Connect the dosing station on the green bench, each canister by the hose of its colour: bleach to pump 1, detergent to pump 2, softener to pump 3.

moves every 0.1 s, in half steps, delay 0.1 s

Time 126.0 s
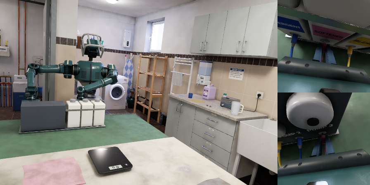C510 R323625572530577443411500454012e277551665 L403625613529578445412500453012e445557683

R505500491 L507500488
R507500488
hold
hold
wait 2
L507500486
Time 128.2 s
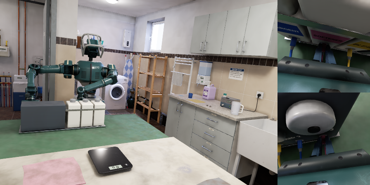C510 R324625570529577444411500454012e279552663 L404625611529578445411500454012e445557683

hold
hold
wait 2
R498498504 L498500504
L497500505
hold
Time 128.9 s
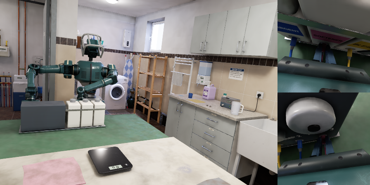C510 R324625570529577443411500454012e279552664 L404625611529578444412500453012e445557683

hold
R497498505500500500522 L497500505502500501522
hold
hold
hold
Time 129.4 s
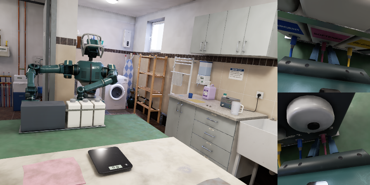C510 R323624571529577443411500454031e278552664 L403625612529578444411500454030e445557683

R501502498
hold
R498494504 L499494502
R496486507 L496486507
R491468513 L493470517
